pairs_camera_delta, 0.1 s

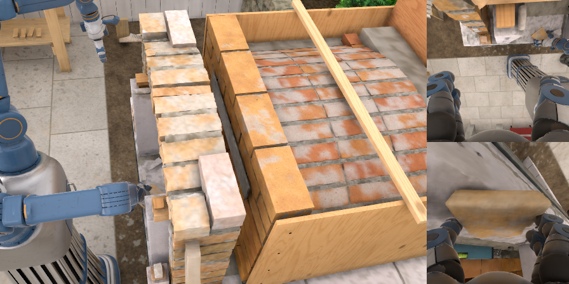R -274 239 1673, 21 22 95, -74 -60 31, 97, tips 0 -62 116, 15 60 117, -15 55 118. L -407 -358 1417, 7 59 81, 22 78 -58, 115, tips 0 72 116, 15 -70 117, -15 -70 117. Camera 1513, 9 -61 -78

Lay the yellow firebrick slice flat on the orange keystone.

R: position x=+0 y=+0 z=+0 grip=-3 thumb thumb_x=+0 thumb_y=+0 thumb_z=+0 index index_x=+0 index_y=+0 index_z=+0 middle middle_x=+0 middle_y=-7 middle_z=+0 | L: position x=+0 y=+0 z=+0 rotation rx=+0.1 ry=+0.1 rz=-0.1 thumb thumb_x=+0 thumb_y=+0 thumb_z=+0 index index_x=+0 index_y=+0 index_z=+0 middle middle_x=+0 middle_y=+0 middle_z=+0
